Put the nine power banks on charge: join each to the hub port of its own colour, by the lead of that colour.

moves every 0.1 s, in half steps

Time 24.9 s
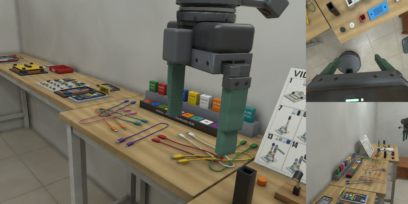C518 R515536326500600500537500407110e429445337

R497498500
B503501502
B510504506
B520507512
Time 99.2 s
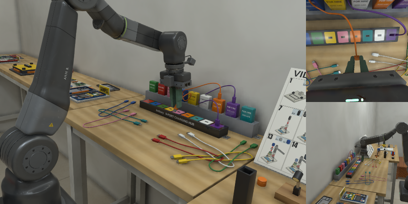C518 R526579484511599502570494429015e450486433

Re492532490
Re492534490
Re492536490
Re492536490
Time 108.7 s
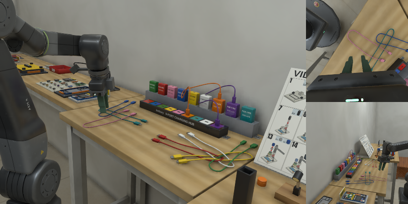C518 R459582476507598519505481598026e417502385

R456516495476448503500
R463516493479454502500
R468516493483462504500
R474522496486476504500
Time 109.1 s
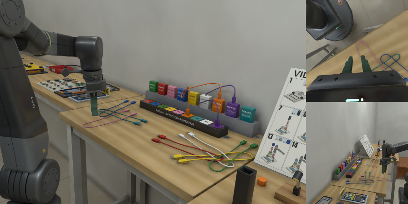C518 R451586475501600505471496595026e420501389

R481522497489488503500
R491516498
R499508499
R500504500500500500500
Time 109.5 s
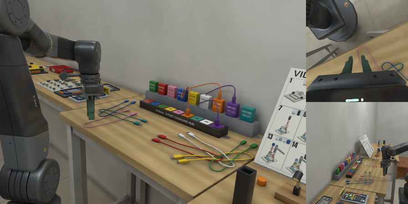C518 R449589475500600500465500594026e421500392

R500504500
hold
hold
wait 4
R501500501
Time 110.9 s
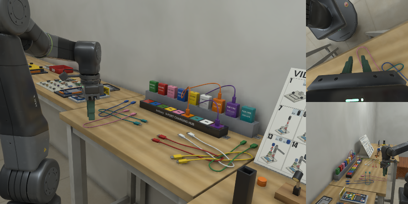C518 R449589475500600500465500594026e421500393

hold
R503504500
R509514505
R512524508
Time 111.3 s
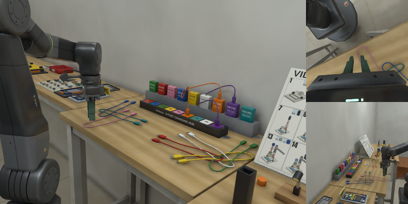C518 R449591475500600500465500594021e421500394

R509528505
R504528504
R501524501
R500520500
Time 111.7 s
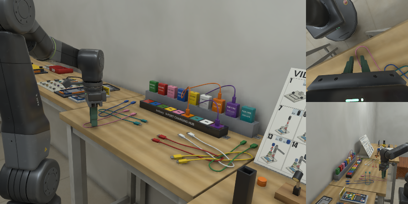C518 R451597477500600500465500594021e421500398

R501514499
R501510499
R500504500
hold
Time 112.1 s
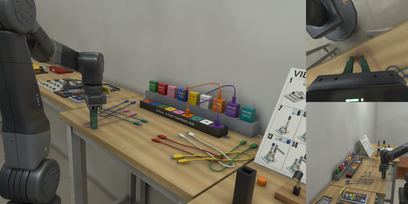C518 R451599476500600500465500594020e422500399

hold
R500500500500500500479
hold
hold
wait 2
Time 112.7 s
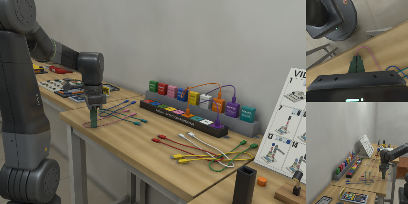C518 R451599477500600500465500594002e422500399

hold
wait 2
R501480499
R501460499
R503444503
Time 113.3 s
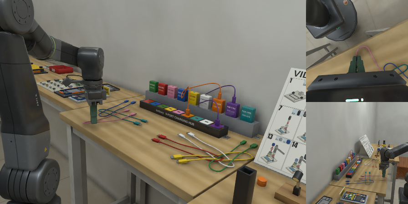C518 R451593476500600500465500594002e421500397

R506434508
R512422514504500498500
R518416519506500497500
R524408524511500494500
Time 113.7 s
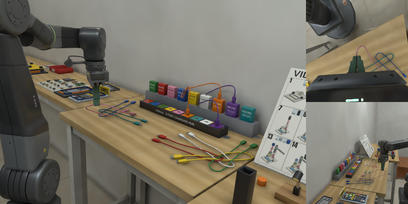C518 R454576480502600503465497594002e420500393

R527402530515500492500
R530396532521500489500
R534394536525500487500
R536392538526500486500
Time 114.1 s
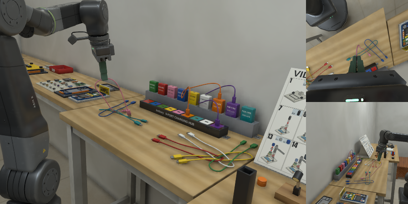C518 R461553487510598519465485592002e420500391

R535392539525500485500
R533394538522500488500
R533398535518500489500
R531406534514500491500
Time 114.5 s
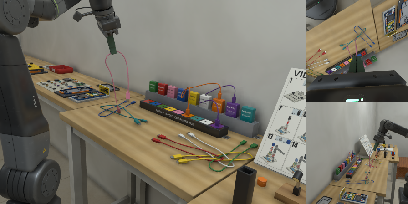C518 R468530495518592533463475589002e420500394

R527412530510500492500
R524420524507500495500
R519428520507500495500
R515442513
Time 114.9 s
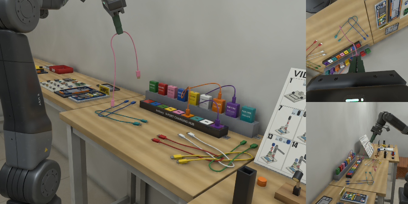C518 R472513500522590538462472588002e422499402

R509456508503500497500
R504474504
hold
hold
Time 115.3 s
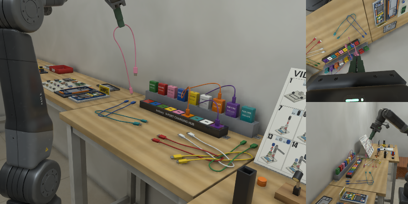C518 R473509501523589539461472588002e423499406

hold
hold
hold
hold
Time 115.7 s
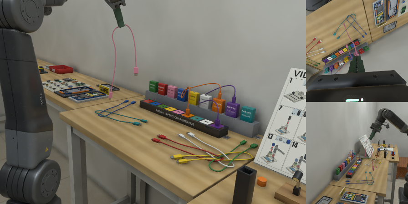C518 R473509501523589539461472588002e423499406

hold
hold
hold
hold
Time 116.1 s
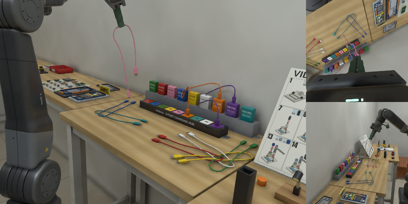C518 R473509501522589539461472588002e423499406

hold
hold
hold
hold
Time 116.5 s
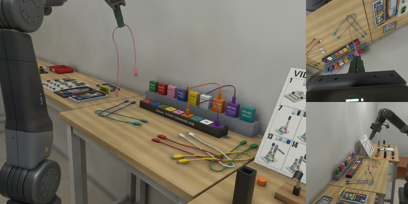C518 R473509501522589539461472588002e423499406

hold
hold
hold
hold
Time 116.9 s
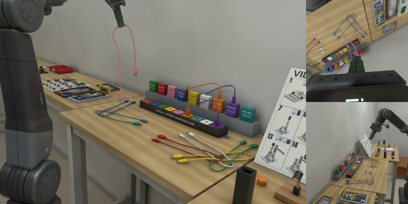C518 R473509501522589539461472588002e423499406

hold
hold
hold
hold
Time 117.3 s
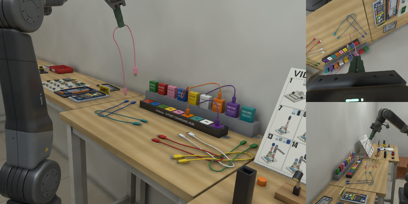C518 R473509501523589539461472588002e423499406

hold
hold
hold
hold
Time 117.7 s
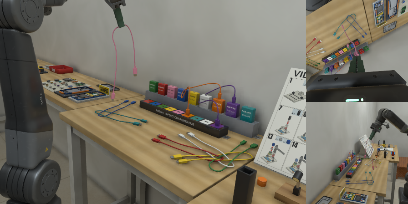C518 R473509501522589539461472588002e423499406

hold
hold
hold
hold
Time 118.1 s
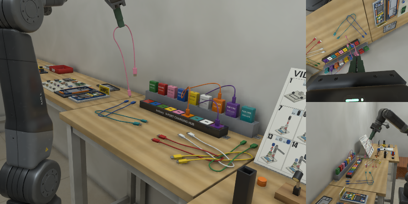C518 R473509501523589539461472588002e423499406

hold
hold
hold
hold
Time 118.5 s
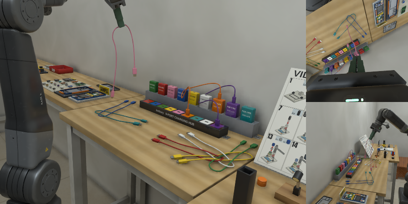C518 R473509501522589539461472588002e423499406

hold
hold
hold
hold
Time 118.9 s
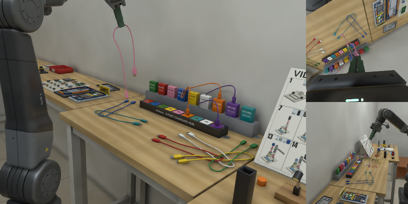C518 R473509501522589539461472588002e423499406

hold
hold
hold
hold
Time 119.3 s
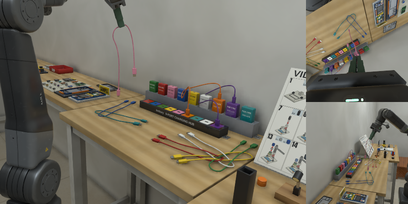C518 R473509501522589539461472588002e423499406

hold
hold
hold
hold
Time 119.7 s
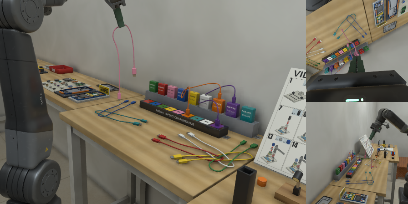C518 R473509501522589539461472588002e423499406

R503500497501506501500
R504500493502510504500
R506498487503518508500
R509498484503526511500
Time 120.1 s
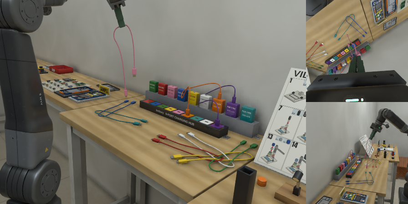C518 R474509499523590538472468591002e423499405

R514500478505534512500
R517500472505542515500
R520500466507552519500
R524500462510562522500
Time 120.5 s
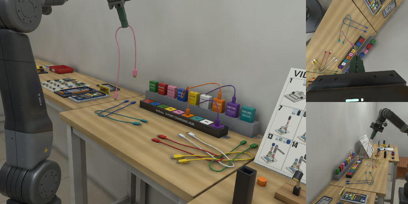C518 R478509493523591534509463592002e422499404

R526500456511570524500
R527500452511576526500
R529502450511582526500
R531500450513584525500
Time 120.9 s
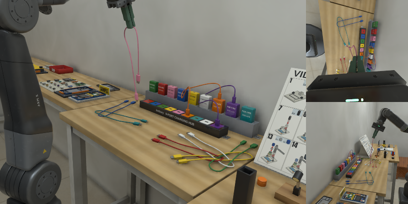C518 R484509483524593529564462567002e421499402

R531500450513582525500
R531502450514582523500
R529512450511578521500
R529524450511572518500
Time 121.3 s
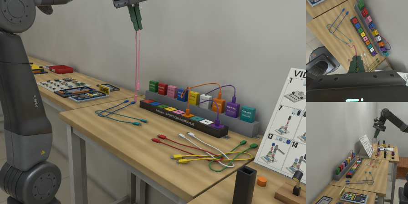C518 R491511472524594523595472514002e420500401

R526540453509564514500
R522556458508554512500
R513566468506544511500
R503570476505536510500
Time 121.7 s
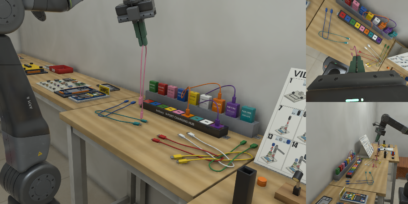C518 R495524464524595520595482476002e416500397

R489568488503526508500
R479562500502516507500
R467554510499508507500
R457550521498502509500
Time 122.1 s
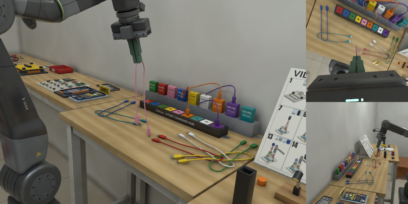C518 R489537465520596518593487465002e413501392

R445546531498496509500
R437546540498490509500
R430546545496484507500
R429546546496482507500
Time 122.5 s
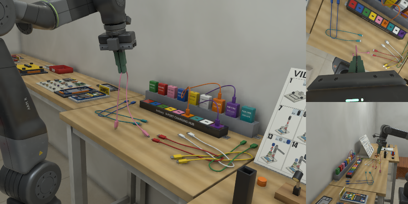C518 R475547473514598516596491473002e415501389

R427550548495480506500
R429556549495478506500
R427568548492476506500
R429576546490476508500
